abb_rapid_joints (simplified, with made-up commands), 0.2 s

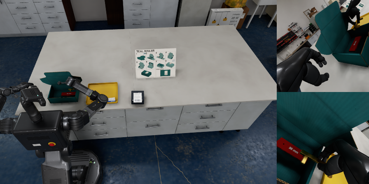R joints 66 29 -56 105 36 -94 56, 536 -104 116, 1 0 -100, 100 1 1, 7, tips 15 33 125, 23 55 126, 6 55 125, -10 43 56, -22 41 51. L joints 27 57 -9 110 83 -56 -18, 506 275 152, 32 -28 -91, -69 59 -42, 24, tips 15 -27 124, 24 -66 125, 6 -66 125, -10 -40 66, -21 -39 60. Torso joints 274. Base. Camera -705 -598 1466, 65 -5 -76, -8 -100 0
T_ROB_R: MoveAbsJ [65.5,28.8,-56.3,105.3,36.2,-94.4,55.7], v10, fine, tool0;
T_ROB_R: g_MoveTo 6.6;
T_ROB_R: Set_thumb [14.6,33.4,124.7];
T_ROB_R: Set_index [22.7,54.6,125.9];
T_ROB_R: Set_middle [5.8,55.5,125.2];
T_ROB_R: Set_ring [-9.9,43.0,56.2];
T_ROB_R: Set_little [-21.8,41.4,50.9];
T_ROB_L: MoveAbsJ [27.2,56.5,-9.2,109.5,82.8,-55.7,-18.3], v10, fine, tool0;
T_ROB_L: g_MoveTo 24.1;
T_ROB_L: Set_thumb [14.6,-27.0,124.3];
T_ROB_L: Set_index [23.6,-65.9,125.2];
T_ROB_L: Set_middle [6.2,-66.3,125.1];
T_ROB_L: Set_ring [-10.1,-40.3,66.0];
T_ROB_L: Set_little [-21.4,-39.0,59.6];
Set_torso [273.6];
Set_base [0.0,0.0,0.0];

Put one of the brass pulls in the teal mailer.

T_ROB_R: MoveAbsJ [67.7,19.6,-60.3,100.1,32.6,-96.5,60.4], v300, fine, tool0;
T_ROB_R: g_MoveTo 0.0;
T_ROB_R: Set_thumb [18.4,56.2,116.6];
T_ROB_R: Set_index [20.6,42.1,120.8];
T_ROB_R: Set_middle [5.1,46.1,120.3];
T_ROB_R: Set_ring [-10.1,42.8,56.0];
T_ROB_R: Set_little [-21.4,41.4,50.8];
T_ROB_L: MoveAbsJ [27.1,56.6,-9.1,109.6,82.9,-55.7,-18.3], v10, fine, tool0;
T_ROB_L: g_MoveTo 24.2;
T_ROB_L: Set_thumb [14.6,-26.8,124.3];
T_ROB_L: Set_index [24.1,-66.4,125.9];
T_ROB_L: Set_middle [6.1,-66.0,125.3];
T_ROB_L: Set_ring [-10.1,-40.4,66.1];
T_ROB_L: Set_little [-21.1,-39.0,59.7];
Set_base [0.0,0.2,0.0];
